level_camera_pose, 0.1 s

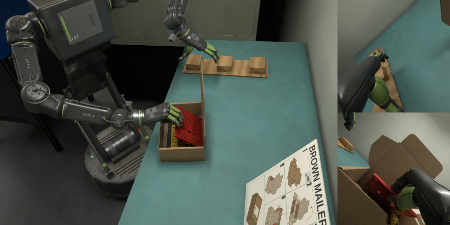R -46 751 724, 72 69 -3, 68 -70 20, 0, tips 16 37 124, 21 54 126, 5 51 124, -12 48 121, -27 48 108. L 54 730 1064, -1 100 0, -97 -1 25, 96, tips 15 36 106, 21 -130 107, 4 -130 108, -12 -131 105, -30 -124 85. Base. Camera 1690, -8 69 72, 99 11 0
R489688431572569497568430520000t500500500i500500500m500500500r500500500l500500500 L514682516499600500403499525096t500500500i500500500m500500500r500500500l500500500 B500500500

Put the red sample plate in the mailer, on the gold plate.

R488690431567574496573434520000t497538479i498471484m500492496r501498499 L514683516499600500403499525096t500500499l500499499
